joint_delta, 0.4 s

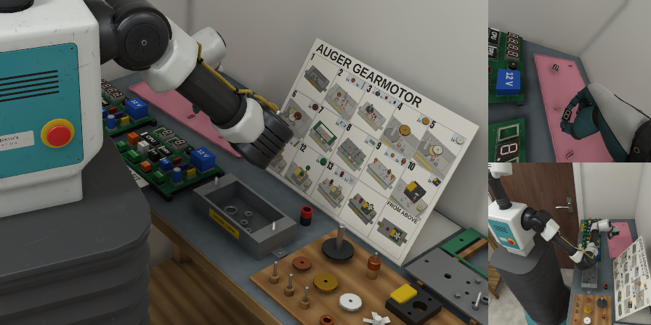R joints -8 45 104 22 -62 38, 421 -471 58, 0 0 -100, 92 -39 0, 13, tips 15 27 124, 15 66 125, 6 44 70, -9 40 62, -21 40 57. Torso joints 447. Base. Camera -1057 158 1039, 72 -37 -58, -42 -91 6

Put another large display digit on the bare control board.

R574239535136234720487t500504499i500496499m500500501r500500500l500500500 B500500500
